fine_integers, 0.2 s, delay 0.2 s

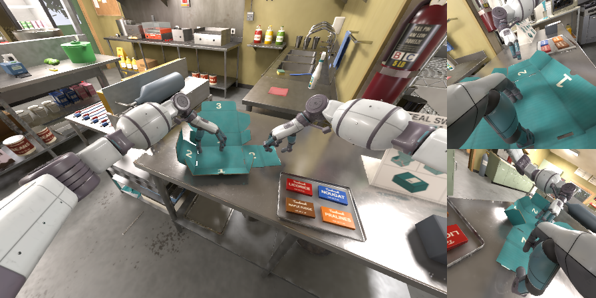R 757 -248 36, 0 7 -100, -3 100 7, 24, tips 24 27 133, 25 89 135, 9 54 93. L 792 64 25, -19 -6 -98, -13 99 -4, 85, tips 22 -5 154, 29 -109 155, 6 -112 155. Base. Head 0 42. Camera 199 0 551, 75 0 -67, 0 -100 0
75698,-24785,3641,-516,31351,1116,2410,2397,2716,13287,2497,8909,13474,859,5423,9311,79208,6372,2506,1842,-29382,778,8468,2206,-520,15360,2938,-10884,15465,607,-11172,15492,0,0,0,13,7327

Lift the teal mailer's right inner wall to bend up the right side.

76233,-24882,3320,-509,31372,1088,2435,2396,2671,13274,2488,8988,13495,784,5422,9326,79416,6620,973,1954,-29279,576,6943,1800,-1204,15363,2942,-10879,15468,295,-10354,15478,1,2,1,18,7326
